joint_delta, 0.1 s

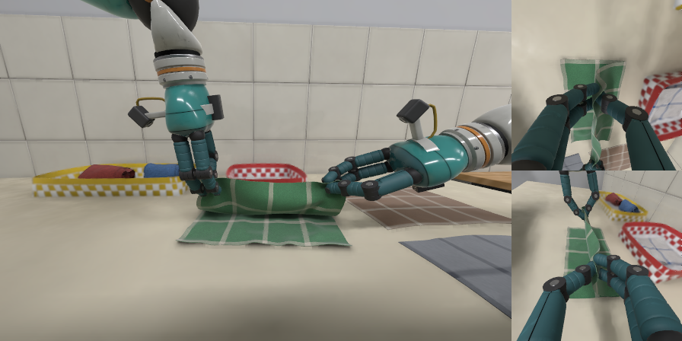R joints 57 97 -51 128 164 -17 -14, 442 -145 854, 30 87 -39, 95 -24 19, 0, tips 0 -5 145, 12 4 146, -12 4 146. L joints 135 59 -100 121 -89 63 85, 458 57 853, 19 -12 -98, 98 -9 20, 0, tips 0 4 146, 12 -4 147, -12 -4 147. Torso joints 360. Base. Head -3 12. Camera 185 -5 935, 98 -5 -21, -5 -100 0

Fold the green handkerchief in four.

R461496530510498512480500t500512494i500491496m500491496 L502502492522476494526500t500486493i500512495m500511495 T497 B500500500
